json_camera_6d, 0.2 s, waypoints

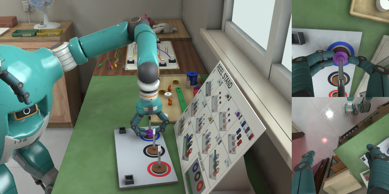R -348 31 710, 2 89 46, 54 -39 74, 126, tips 0 -75 146, 12 74 147, -12 74 147. L 14 131 1075, 3 89 45, 99 -9 12, 29, tips 0 25 129, 12 -21 131, -12 -21 131. Base. Camera 628, -2 -89 -46
{"right": {"position": [-0.348, 0.031, 0.710], "rotation": [-0.842, -0.234, 0.486, 0.540, -0.393, 0.744], "gripper": 0.126, "thumb": [0.000, -0.075, 0.146], "index": [0.012, 0.074, 0.147], "middle": [-0.012, 0.074, 0.147]}, "left": {"position": [0.014, 0.131, 1.075], "rotation": [-0.146, -0.446, 0.883, 0.989, -0.091, 0.117], "gripper": 0.029, "thumb": [0.000, 0.025, 0.129], "index": [0.012, -0.021, 0.131], "middle": [-0.012, -0.021, 0.131]}, "base": [0.000, 0.000, 0.000]}

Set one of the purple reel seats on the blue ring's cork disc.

{"right": {"position": [-0.348, 0.031, 0.710], "rotation": [-0.842, -0.234, 0.486, 0.540, -0.393, 0.744], "gripper": 0.126, "thumb": [0.000, -0.075, 0.146], "index": [0.012, 0.074, 0.147], "middle": [-0.012, 0.074, 0.147]}, "left": {"position": [0.014, 0.125, 1.072], "rotation": [-0.146, -0.444, 0.884, 0.989, -0.091, 0.117], "gripper": 0.035, "thumb": [0.000, 0.028, 0.130], "index": [0.012, -0.025, 0.131], "middle": [-0.012, -0.026, 0.131]}, "base": [0.000, 0.000, 0.000]}
